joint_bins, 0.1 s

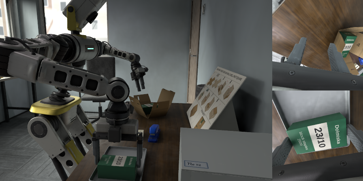R joints 55 85 -73 103 -97 74 -74, 355 -451 45, -1 0 -100, 100 4 -1, 110. L joints 87 104 -102 130 94 -55 -120, 313 333 106, 27 -35 -90, 56 -71 44, 46. Torso joints 355. Base. Camera 496 -993 363, -16 97 -20, 99 16 0

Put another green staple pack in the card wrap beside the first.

127 127 127 127 127 127 128 255 128 128 128 128 128 128 128 106 128 128 128 128
